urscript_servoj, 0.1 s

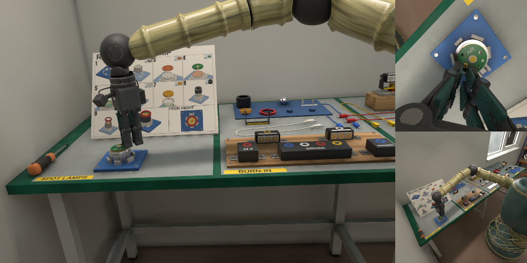R joints 112 0 66 69 120 78 -24, 818 205 63, 0 0 -100, 100 -10 0, 8. Torso joints 397. Base. Camera 62 479 367, 79 -51 -35, -56 -82 -7
servoj([1.9625, 0.0048, 1.1483, 1.2010, 2.1016, 1.3531, -0.4219])
rq_move(237)
set_torso([0.397])
set_base([0.000, 0.000, 0.0000])

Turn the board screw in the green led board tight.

servoj([2.0051, -0.0086, 1.0943, 1.2274, 2.1608, 1.3119, 0.0216])
rq_move(238)
set_base([0.000, 0.000, -0.0003])
